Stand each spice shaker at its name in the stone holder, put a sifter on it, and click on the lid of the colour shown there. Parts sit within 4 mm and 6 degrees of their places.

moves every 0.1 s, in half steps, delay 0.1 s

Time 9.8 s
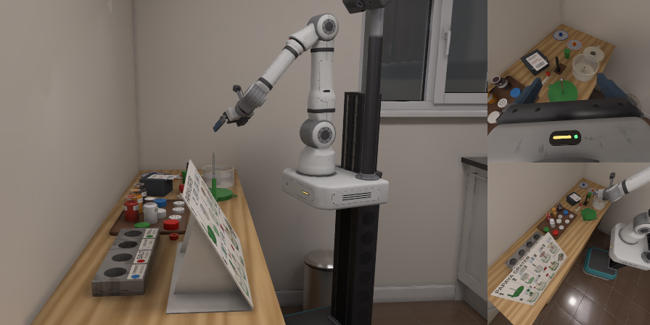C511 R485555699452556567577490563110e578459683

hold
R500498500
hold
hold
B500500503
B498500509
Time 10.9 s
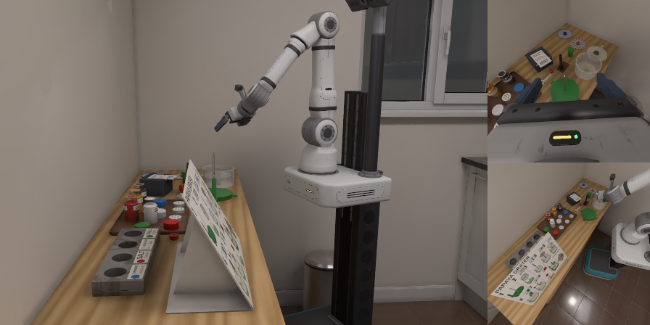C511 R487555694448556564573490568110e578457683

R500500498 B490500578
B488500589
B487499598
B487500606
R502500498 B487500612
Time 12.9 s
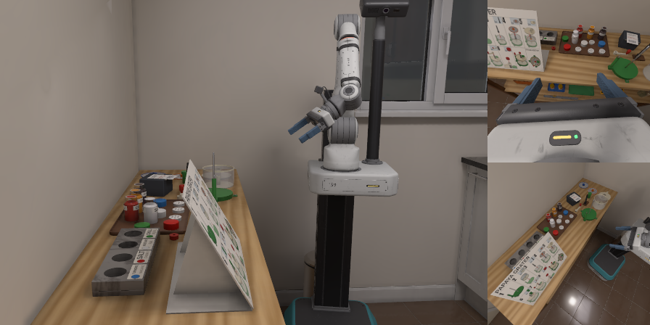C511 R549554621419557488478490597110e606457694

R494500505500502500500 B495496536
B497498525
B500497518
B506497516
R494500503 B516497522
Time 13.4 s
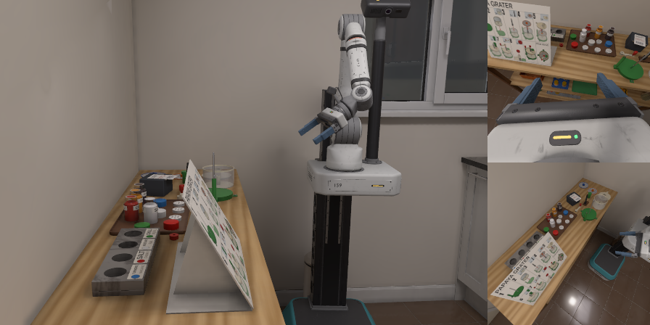C511 R556554618419556483472490596110e607457695

B526498534
B534499549
B541500563
B547502574
B552503580
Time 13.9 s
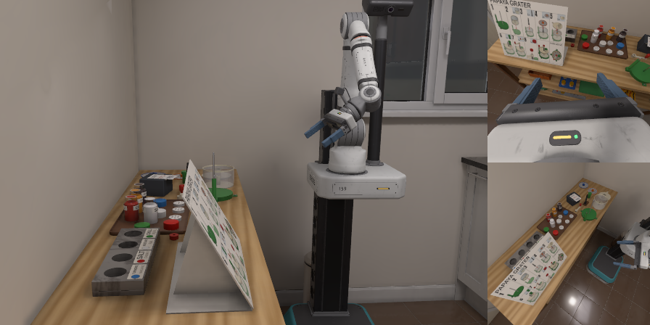C511 R562554600421556477466490593110e608457682

R506500495 B553503580
R500500500 B551504581
B548505578
B542506569
B535507559
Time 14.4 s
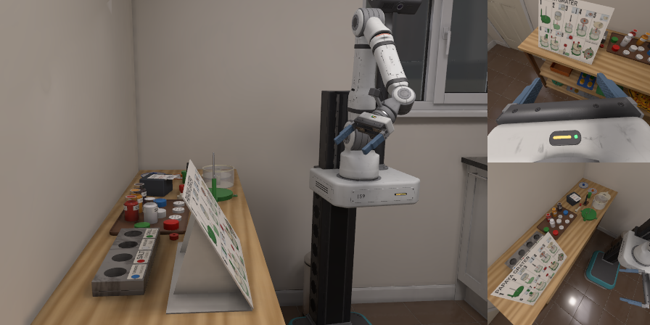C511 R584555567426556464450489586110e613457657

B526508544
B516509525
R498500502 B506510507
R494498505 B501511496
B501511489
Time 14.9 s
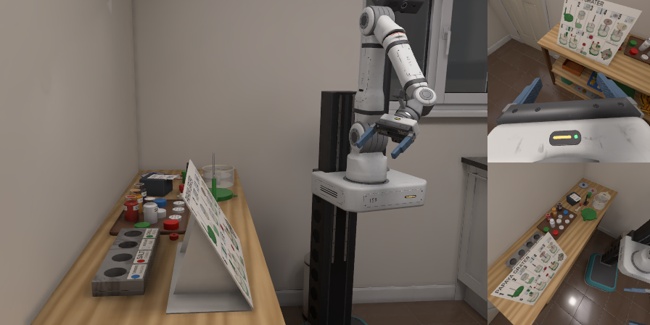C511 R595555555430556456441489580110e617457645

B503511481
B505511471
B507511461
R498500502 B509511452
B510510442
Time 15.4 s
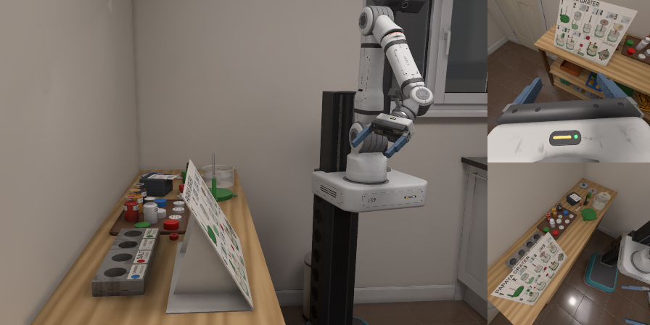C511 R591554555428556459444490582110e617457645

B511510432
B512510423
B513510414
R498500500 B514509406
B515509398
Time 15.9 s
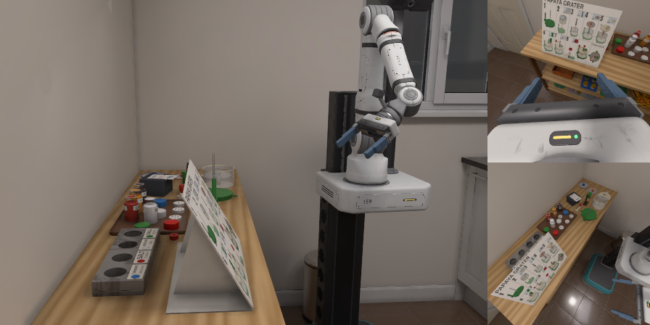C511 R577555555423556470457490590110e615457640

B515508390
R498500498500502500500 B515508383
B516508378
B517506374
B517506367
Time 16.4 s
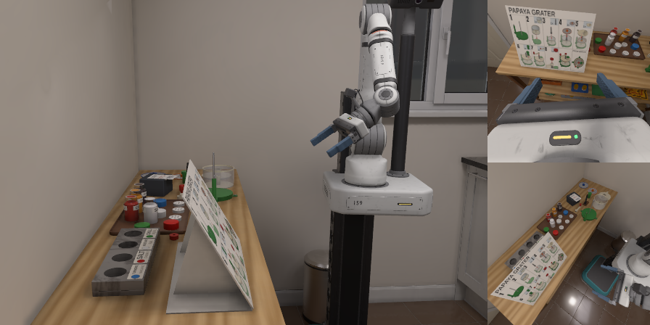C511 R555554559418556489480490597110e612457633

B516506361
B517504362
B519501363
R490504497 B516503363
R506498503 B516503361
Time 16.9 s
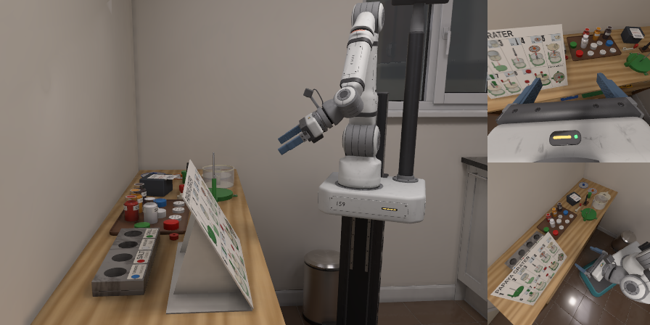C511 R527555574419557516512489599110e605457626

B519497367
B520498370
B517502373
B519497374
B520494379
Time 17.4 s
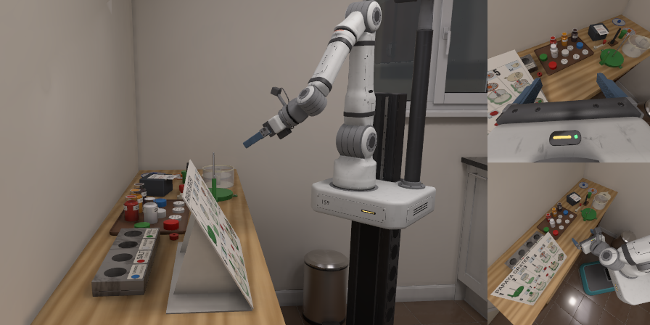C511 R509553599429556543545490589110e598457621

B515500387
B516498388
B518492400
B516494404
B514498407
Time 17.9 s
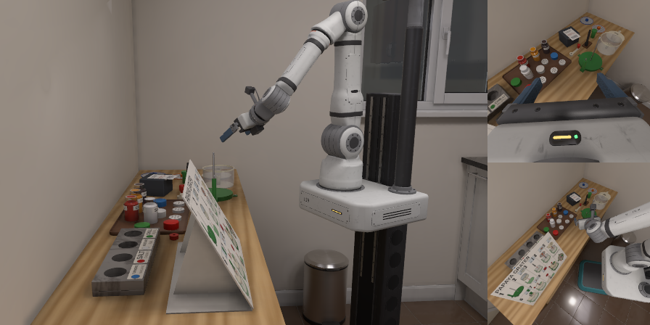C511 R492555629447557562570489570110e587457620

B516493416
R488504503 B516491424
B512495432
B511494434
R504498496500498500500 B511490446
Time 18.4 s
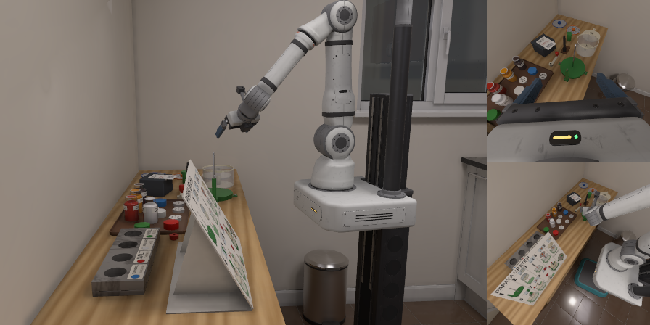C511 R493554651464556575587490549110e579457619

B507492449
B505492451
B505490459
B505489465
B504490470
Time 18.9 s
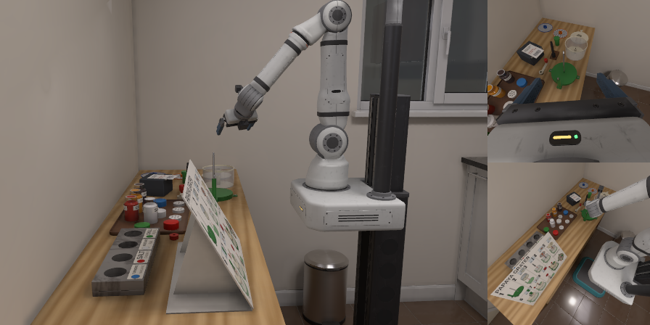C511 R492555665475557578592489537110e575457621

B503490477
R500500498 B501489484
R498502500
hold
hold
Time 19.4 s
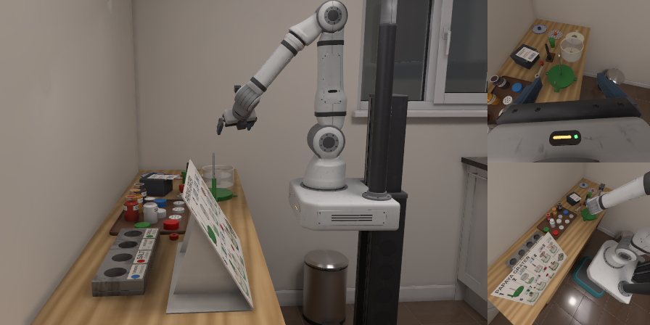C511 R493555668478557580594489533110e573457621

hold
hold
hold
R500498500
hold
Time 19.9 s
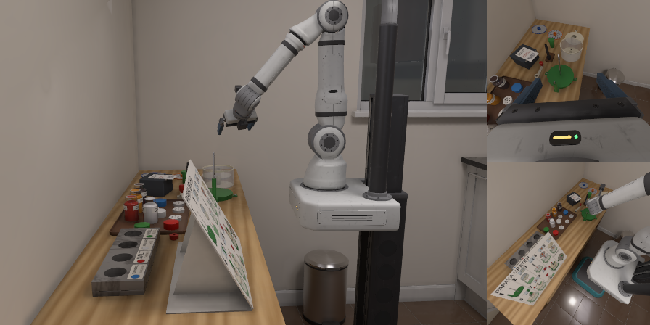C511 R493555668479557580594489533110e573457621

hold
hold
R487508491498494496460 B500500500
R472518481493488491460
R455530470487480487460
R446536465484474486460
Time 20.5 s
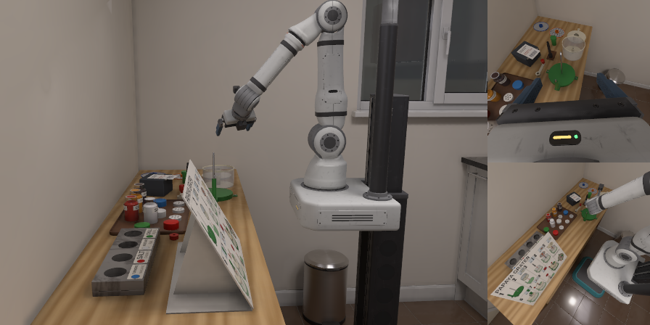C511 R491556667477559578592488537106e571457621

R444538464482470486460
R448536461482468486466
R448534463482466486500
R450532465483466488500
R450532465483466492500
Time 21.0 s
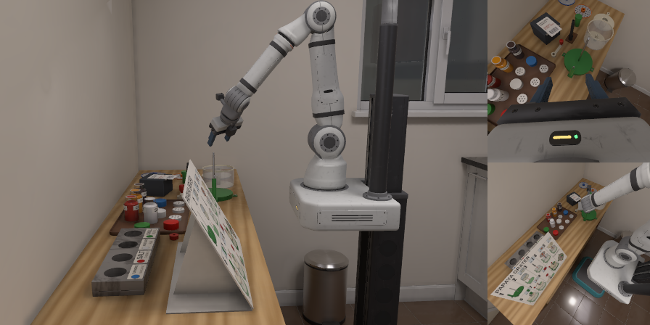C511 R477565657468572561578483561061e563458621

R452530465483466494500
R454530465483464494500
R454528466483464496500
R454530466486464497500
R454528466488464499500
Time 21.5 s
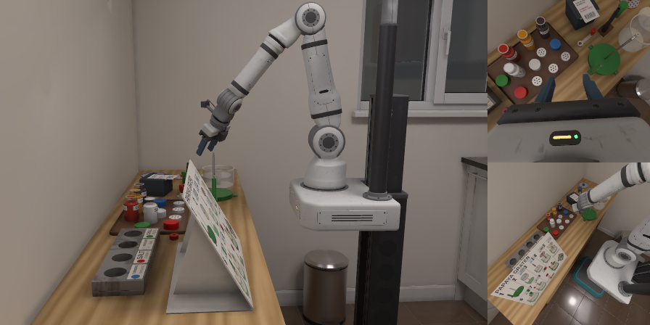C511 R465573649458582538554489583054e555459622

R454528465488462501500
R452526465488462503500
R452528465490462505500
R452528465491464507500
R452528463491464509500
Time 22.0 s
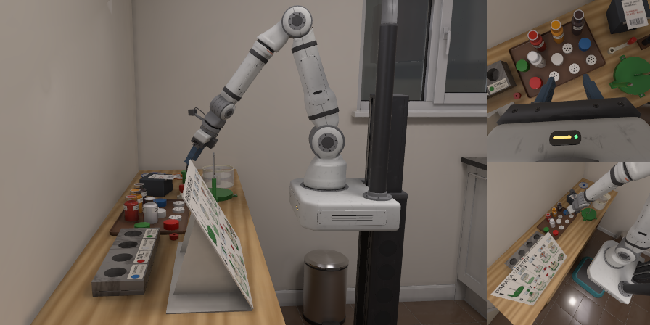C511 R453580640448584515524498597054e545461625

R450526463493464513500
R448526463495464515500
R446528463496464517500
R446530461496464519500
R444532460498466520500
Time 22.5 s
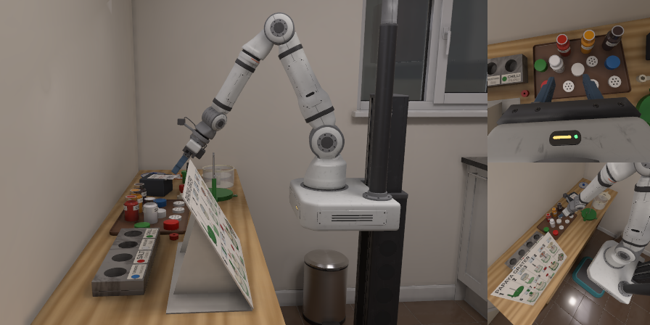C511 R440588630438578492492504600054e531467627

R440534460500468522500
R442536460500472520500
R452534467500478516500
R467528475499486510500
R485518488501492506500
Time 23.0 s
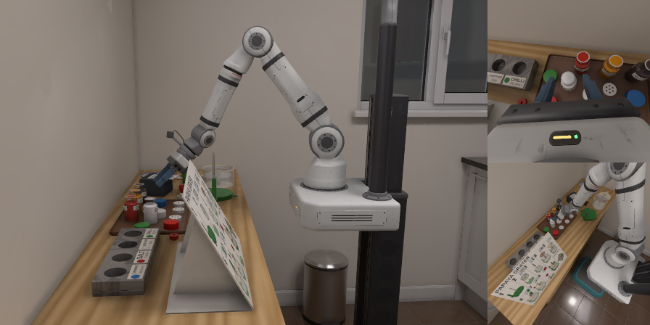C511 R425597621430567475466501594054e514477629

hold
hold
R500500500
R500500500
hold
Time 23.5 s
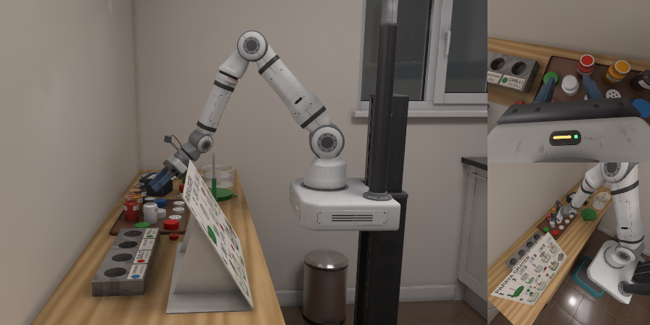C511 R423599619430565472463499593054e510480629

hold
hold
hold
R492512497
R485526495
R481540494
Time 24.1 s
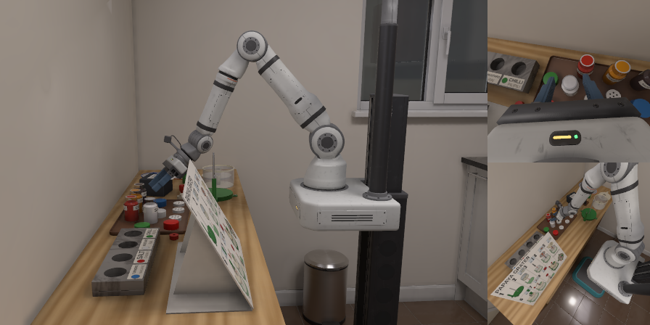C511 R423600619430565473463499593054e510480629

R485544495
R492538497
R496526498
R500512500
hold
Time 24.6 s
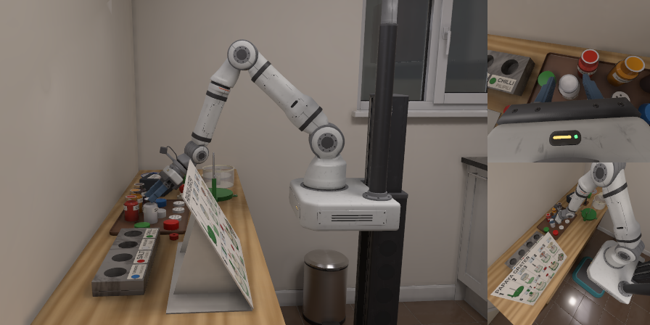C511 R419609618430566472463500593054e502487629

hold
hold
R500500500500500500460
R500500500500500500460
R500500500500500500460
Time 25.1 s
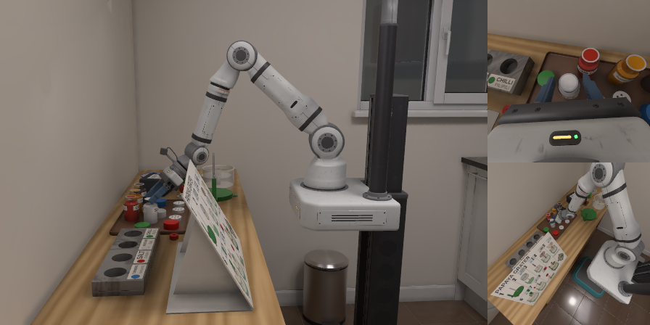C511 R420610618430565472463499593052e502488630

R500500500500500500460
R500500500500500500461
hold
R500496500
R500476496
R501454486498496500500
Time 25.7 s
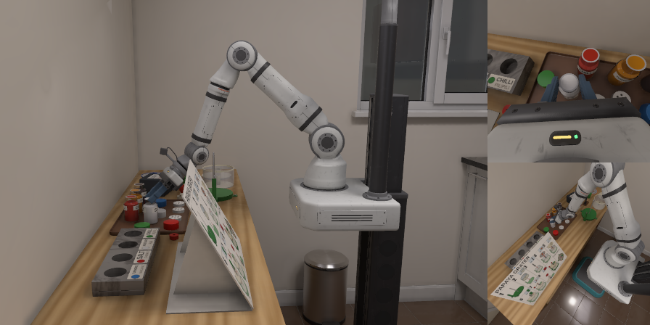C511 R419609618430566473463500593039e502488629

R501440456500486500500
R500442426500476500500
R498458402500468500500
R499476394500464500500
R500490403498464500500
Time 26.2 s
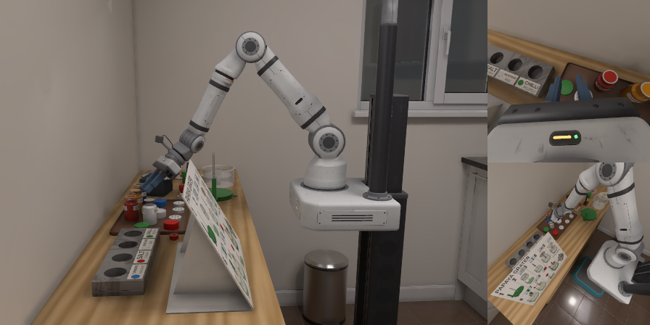C511 R419597602436566461447500585024e509481624

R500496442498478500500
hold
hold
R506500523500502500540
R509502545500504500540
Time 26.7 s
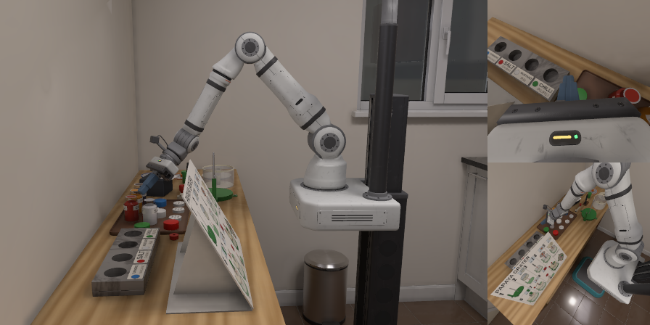C511 R419596591441565452437500578000e508482620

R511502565500516500540
R511502571500528500540
R512504573500534500540
R512506573500532500534
R508510561500520500500
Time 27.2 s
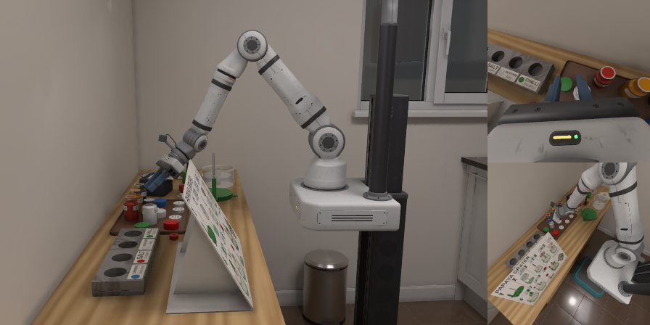C511 R422597608433565464453500588034e510480626

R508514541
R504512522
hold
hold
R500500500
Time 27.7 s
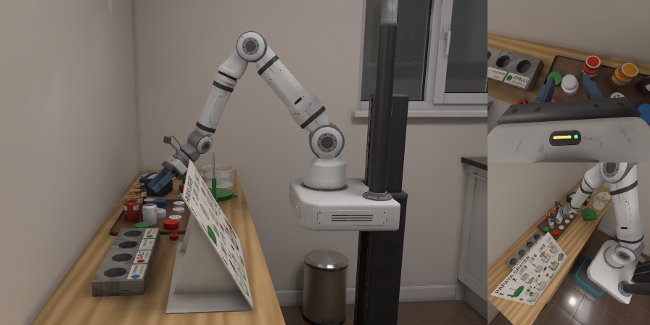C511 R423599616431565468458500591055e510480629

hold
R500500500500502500500
hold
hold
R492512497
R483526494
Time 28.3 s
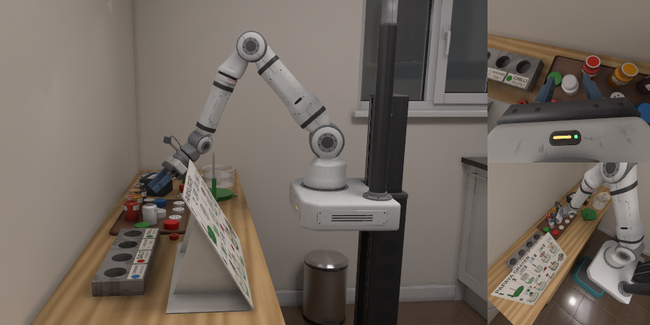C511 R423599616431565469459500591055e510480629

R481540490
R485542491
R491536495
R496524498
R500512500
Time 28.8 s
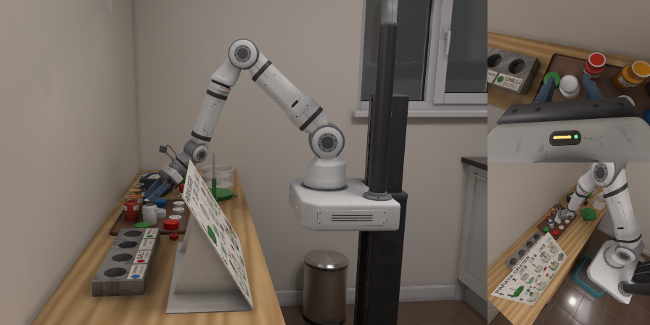C511 R420608614431565469459500591055e503487629

hold
hold
hold
R500500500500500500460
R500500500500500500460
R500500500500500500460
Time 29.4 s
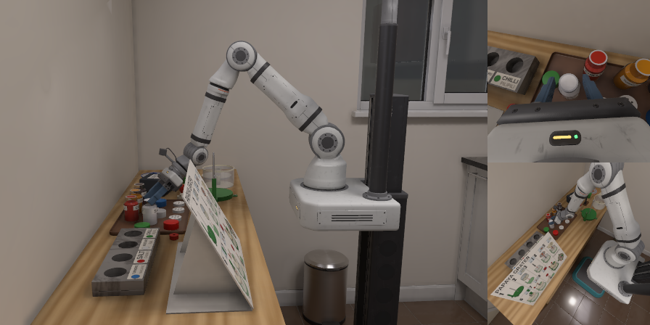C511 R420610614431565469459500591049e501488629

R500500500500500500460
R500500500500500500490
R500500500500500500490
R500496500500500500490
R500478498
R501454492500496500500
R501434468500486500500
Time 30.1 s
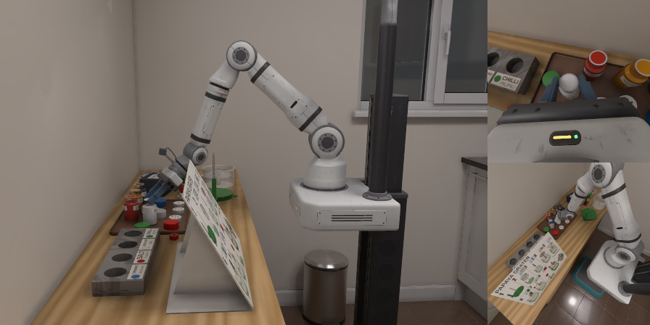C511 R419609614431565469459500591039e502487629

R500428442500478500500
R499442416500470500500
R500462400500464502500
R502482397500462500500
R502492399498462500500
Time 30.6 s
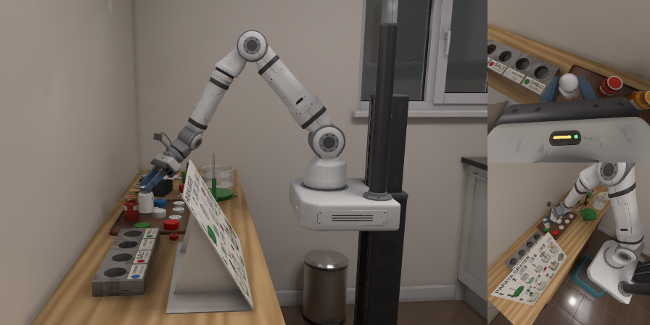C511 R420594598439566456441500581039e510480623

R502498403498464500500
R503502407498464500500
R501502409500462500500
R503502411500462500500
R503502411500462500500
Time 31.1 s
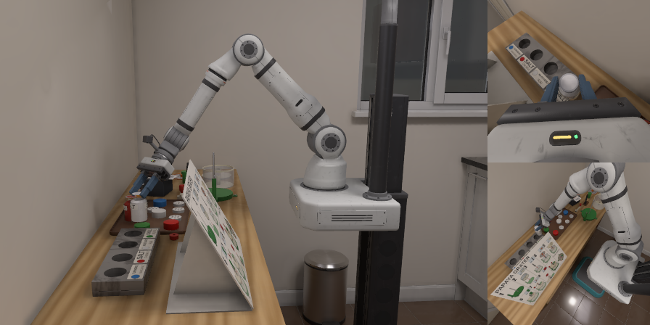C511 R420594573457566438418500558039e505484615

R503504409498464500500
R503502407498464500500
R504502403498464500500
R504502399500464500500
R501504395500464502500
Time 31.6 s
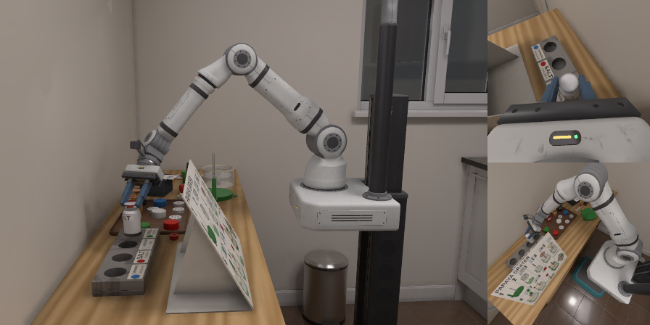C511 R421595549479565427404501528039e499492606

R500506398500470502500
R501508407498476500500
R501510430498486500500
R499510454
R500506480
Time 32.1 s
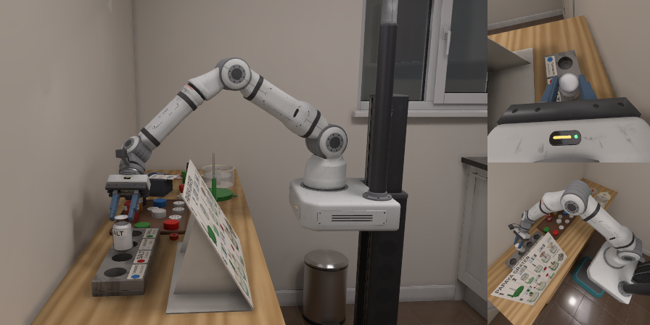C511 R421597525497566425400500504039e494503594

R501502494
hold
hold
hold
hold
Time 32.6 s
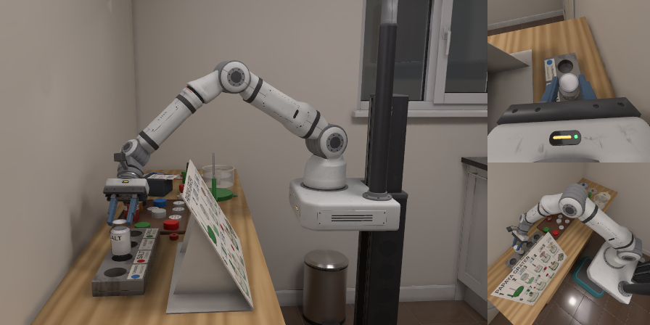C511 R421599522497565424400500504039e493505592

hold
R502502496
R505504493
R505510493
R502516498
R500526500
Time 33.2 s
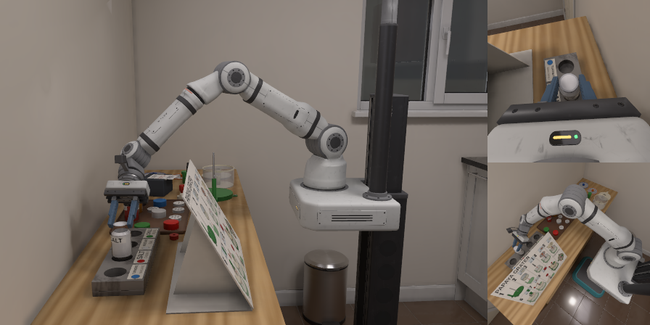C511 R422600521497565424400500504039e493505592

R500530502
R500528502
R500522502
R500512500
hold
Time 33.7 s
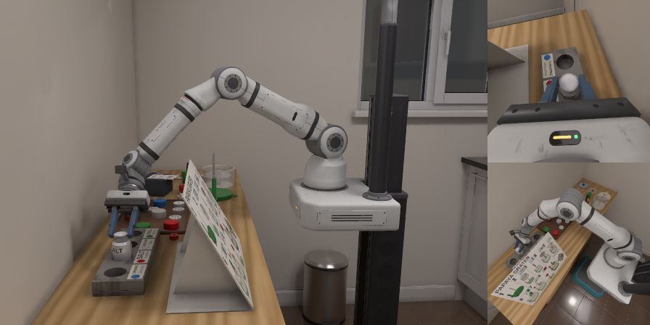C511 R421607521497565424400500504039e491509591

hold
R502500500500500498516
hold
hold
R500500500
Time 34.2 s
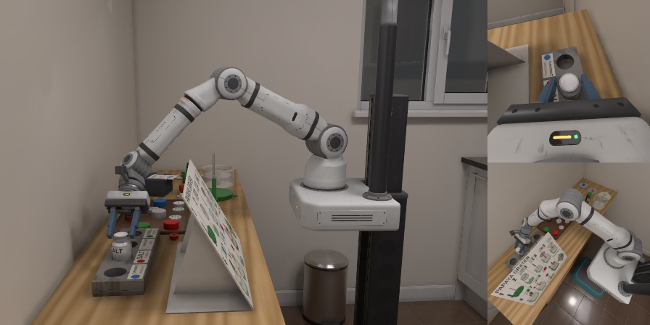C511 R421607521497565424400500504052e491510591

hold
hold
R499492510
R499478530500502500500
R496470559500510502500
R491468585500520502500
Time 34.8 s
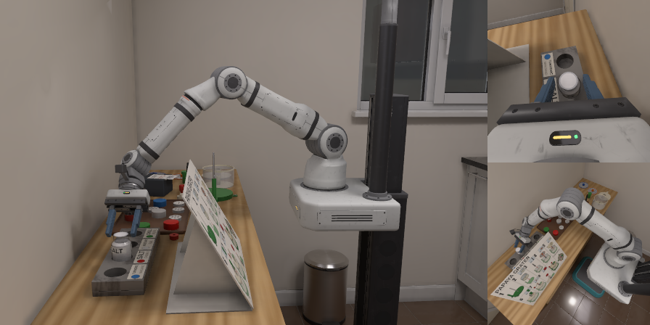C511 R421606524497565424400501505055e491508593

R487476604500530500500
R483484608500536500500
R483490606500540500500
R482492600502540500500
R482494596502540498500
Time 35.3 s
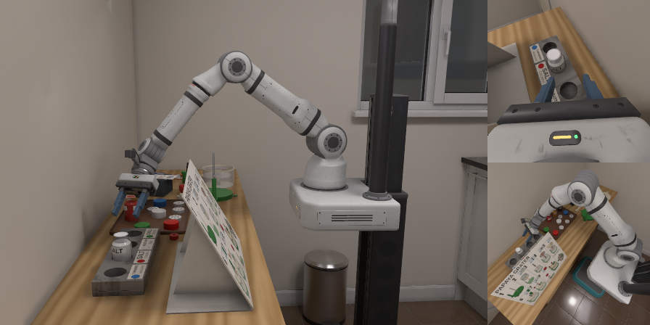C511 R418600549477565428405500531055e496496605

R482496594500538500500
R483498592500538500500
R483498592500540500500
R483496592502540500500
R484496594502540500500
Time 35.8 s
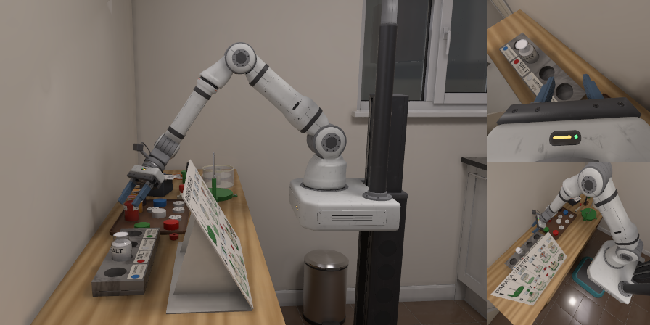C511 R413599573454565440421500561055e500490614

R484496596500540500500
R484496598500540500500
R485496604500540500500
R483496610502540500500
R484496614502536500500
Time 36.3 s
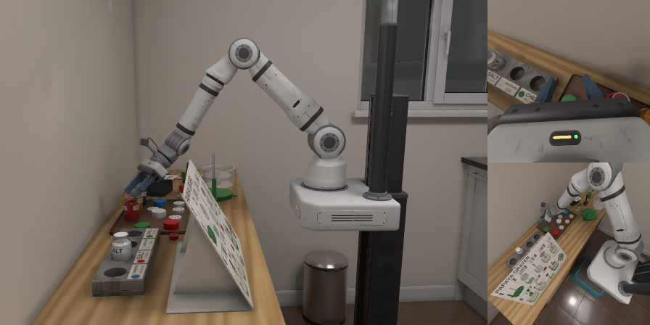C511 R409598598436565459447501585055e503486622

R485498612500532500500
R488502596500524500500
R491508569
R494508539
R498506516
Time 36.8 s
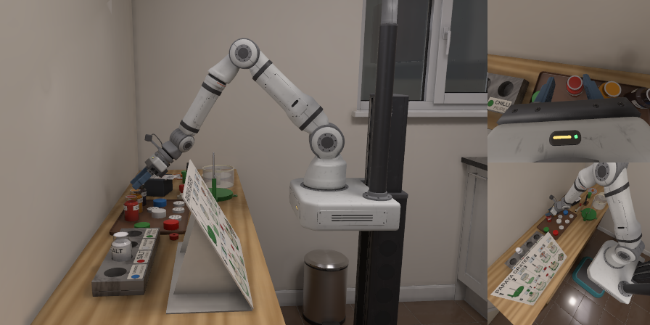C511 R406599624428565476468501595055e504486631

hold
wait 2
R500500500
hold
hold
R492512497
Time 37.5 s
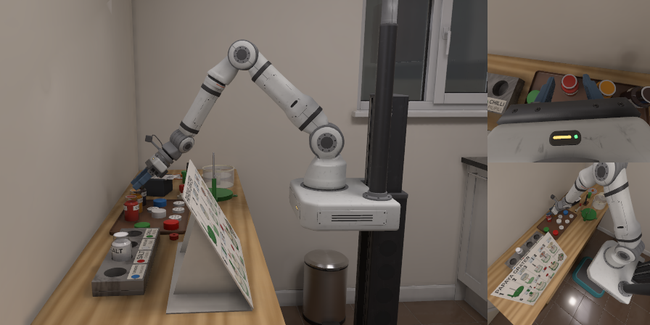C511 R405600626428565476468500595055e503487632

R483526494
R479538492
R483542494
R492536497
R498526498
